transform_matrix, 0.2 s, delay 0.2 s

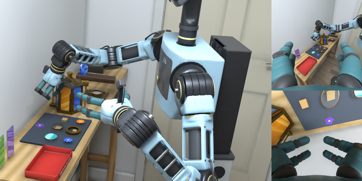R 535 -208 976, 29 -18 -94, 51 86 -1, 27, tips 19 -22 109, 19 21 109, -19 22 109, -19 -22 109. L 343 266 1185, 33 -94 -11, -94 -33 -3, 112, tips 19 66 131, 19 -66 131, -19 -66 131, -19 66 131. Base. Camera 412 1252 1632, -15 -91 -38, -99 12 10
right matrix: -0.812 0.506 0.291 0.535 0.473 0.862 -0.180 -0.208 -0.342 -0.008 -0.940 0.976; gripper: 0.027; thumb: 0.019 -0.022 0.109; index: 0.019 0.021 0.109; middle: -0.019 0.022 0.109; ring: -0.019 -0.022 0.109
left matrix: 0.008 -0.943 0.333 0.343 -0.113 -0.331 -0.937 0.266 0.994 -0.030 -0.109 1.185; gripper: 0.112; thumb: 0.019 0.066 0.131; index: 0.019 -0.066 0.131; middle: -0.019 -0.066 0.131; ring: -0.019 0.066 0.131
base: 0.000 0.000 0.000

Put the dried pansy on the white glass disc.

right matrix: -0.826 0.469 0.312 0.574 0.439 0.883 -0.165 -0.175 -0.353 0.001 -0.936 0.903; gripper: 0.026; index: 0.019 0.021 0.110; middle: -0.019 0.021 0.109; ring: -0.019 -0.021 0.109
left matrix: 0.007 -0.943 0.332 0.344 -0.112 -0.330 -0.937 0.266 0.994 -0.030 -0.108 1.185
